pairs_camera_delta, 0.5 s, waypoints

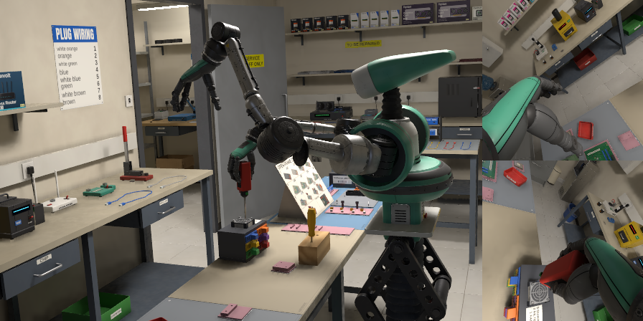R 10 63 2202, 5 98 18, -85 14 -50, 35, tips 16 22 124, 24 72 125, 5 72 126, -12 63 121, -28 67 109. L -119 -151 1666, 6 98 18, 92 2 -40, 96, tips 15 12 123, 21 -106 124, 4 -106 125, -13 -107 122, -28 -104 102. Base. Camera 763, -6 -98 -18

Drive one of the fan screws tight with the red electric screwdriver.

R: position x=+3 y=+14 z=+3 rotation rx=-0.3 ry=+0.0 rz=+0.0 grip=-15 thumb thumb_x=+6 thumb_y=+54 thumb_z=-30 index index_x=-3 index_y=-34 index_z=-14 middle middle_x=+0 middle_y=-22 middle_z=-9 ring ring_x=+1 ring_y=-2 ring_z=-1 little little_x=+0 little_y=+0 little_z=+0 | L: position x=+1 y=+0 z=+0 rotation rx=-0.3 ry=-0.5 rz=+0.0 | base forward=+0 left=-1 turn_left=+0.0
